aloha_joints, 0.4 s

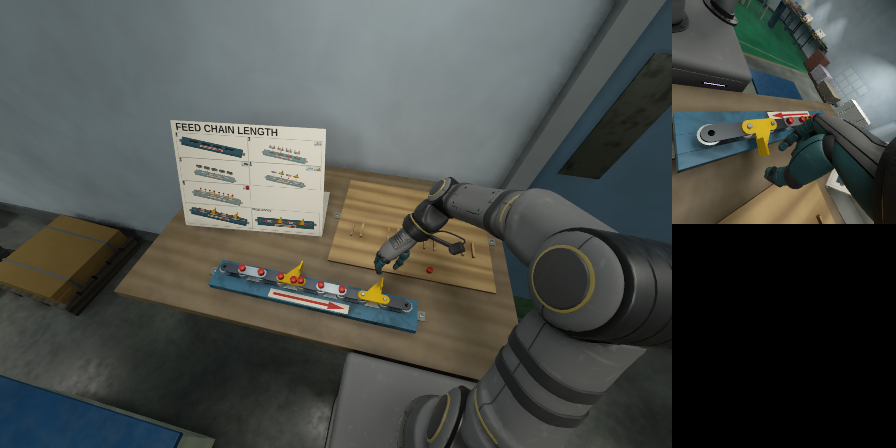R joints 21 19 31 112 27 69 -125, 360 130 946, 0 0 -100, -53 85 0, 16, tips 12 20 105, 13 60 105, 5 37 62. Torso joints 536. Base. Head 13 50. Camera 14 176 1504, 62 14 -77, 23 -97 0
[0.361, 0.323, 0.542, 1.954, 0.464, 1.212, -2.185, 0.20, 0.012, 0.020, 0.105, 0.013, 0.060, 0.105, 0.005, 0.037, 0.062, 0.536, 0.000, 0.000, 0.000, 0.229, 0.877]

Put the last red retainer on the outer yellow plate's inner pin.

[0.522, 0.403, 0.387, 1.907, 0.543, 1.096, -2.124, 0.20, 0.012, 0.019, 0.105, 0.013, 0.060, 0.105, 0.005, 0.037, 0.062, 0.536, 0.000, 0.000, 0.000, 0.229, 0.877]
